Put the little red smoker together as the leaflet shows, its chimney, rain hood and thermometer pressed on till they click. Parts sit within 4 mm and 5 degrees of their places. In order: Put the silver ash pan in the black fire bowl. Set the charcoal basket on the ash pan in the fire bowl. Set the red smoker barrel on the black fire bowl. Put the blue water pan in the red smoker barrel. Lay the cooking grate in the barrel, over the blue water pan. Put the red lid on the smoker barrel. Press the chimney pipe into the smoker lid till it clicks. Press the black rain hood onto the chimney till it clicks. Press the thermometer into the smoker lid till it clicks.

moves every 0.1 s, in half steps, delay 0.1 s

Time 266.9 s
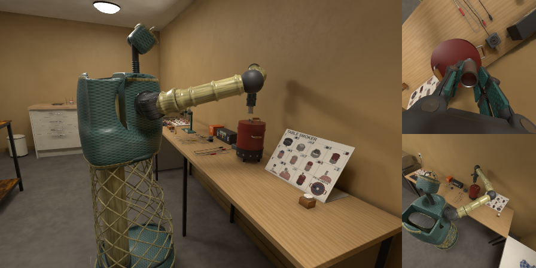C514 R592537624500600500551500586032e562498509

R498530501
R497516503
R498510501
hold
R500502500
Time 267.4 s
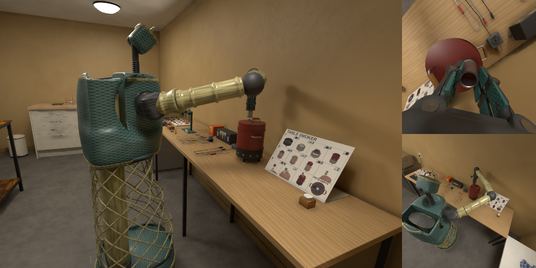C514 R592542624500600500551500586032e562500508

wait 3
R498498501
hold
hold
R496504501
R496508501
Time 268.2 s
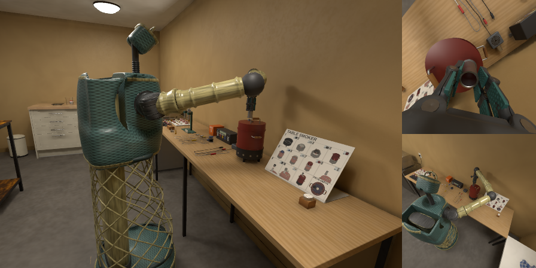C514 R592542624500600500551500586032e562500509

R498512501
R498512501
R498512501
R499510503
R499512503
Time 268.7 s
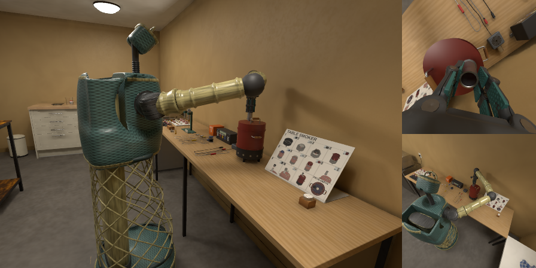C514 R591545624500600500551500586032e563501508

R500516500e504516499
R500518500e504516499
R500518500
R498524501
R500532500
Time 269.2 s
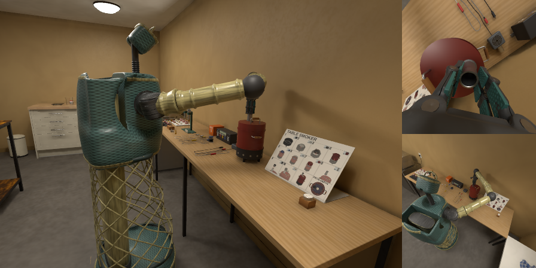C514 R591548624501600500551499586032e563503508

R500532500
R500536500
hold
R500536500499500503500
hold
